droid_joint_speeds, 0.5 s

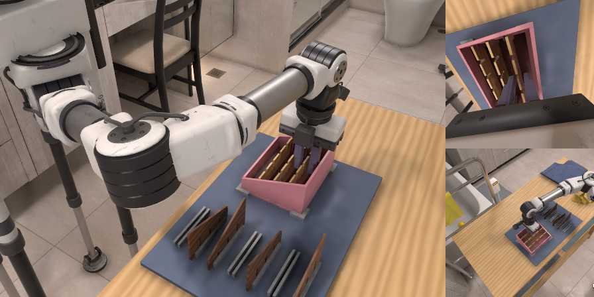R joints 24 104 -87 108 -75 89 -10, 642 248 71, 0 0 -100, 100 8 0, 18. Torso joints 573. Camera 886 -354 640, -46 61 -64, 80 60 0

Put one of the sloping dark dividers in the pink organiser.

[0.01, 0.03, 0.04, -0.01, 0.04, 0.03, -0.01, 0.82, 0.000]
